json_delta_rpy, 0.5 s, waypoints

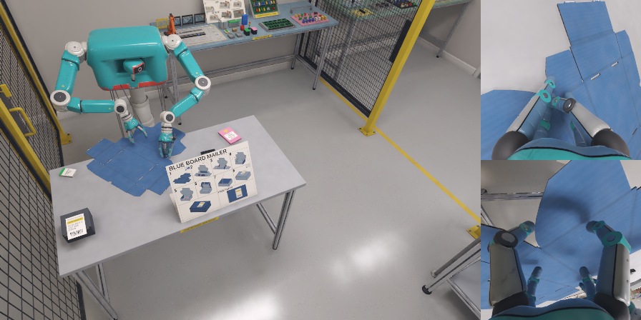R 385 -23 874, 21 29 -93, 54 76 36, 99, tips 0 -57 123, 56 0 123, 0 56 123, -56 0 123. L 579 115 879, 59 -21 -78, 73 -27 62, 0, tips 0 -17 113, 20 0 131, 0 -20 130, -18 0 131. Base. Camera 1853 126 2185, -64 22 -74, 27 96 5

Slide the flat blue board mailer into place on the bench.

{"right": {"position": {"x": 6.7, "y": 32.8, "z": -0.2}, "rotation": {"roll": 0.1, "pitch": 0.1, "yaw": 0.0}, "grip": 0.80, "thumb": {"thumb_x": 0.0, "thumb_y": -0.6, "thumb_z": 0.5}, "index": {"index_x": 0.3, "index_y": 0.0, "index_z": 0.0}, "middle": {"middle_x": 0.0, "middle_y": 0.3, "middle_z": 0.0}, "ring": {"ring_x": -0.3, "ring_y": 0.0, "ring_z": 0.0}}, "left": {"position": {"x": 51.8, "y": -48.5, "z": -3.0}, "rotation": {"roll": -0.1, "pitch": -0.6, "yaw": 0.0}, "thumb": {"thumb_x": 0.0, "thumb_y": -2.3, "thumb_z": -2.7}, "index": {"index_x": 0.4, "index_y": 0.0, "index_z": 0.2}, "middle": {"middle_x": 0.0, "middle_y": 4.1, "middle_z": -1.9}, "ring": {"ring_x": 0.4, "ring_y": 0.0, "ring_z": 0.2}}, "base": {"forward": -0.5, "left": 0.0, "turn_left": 0.1}}
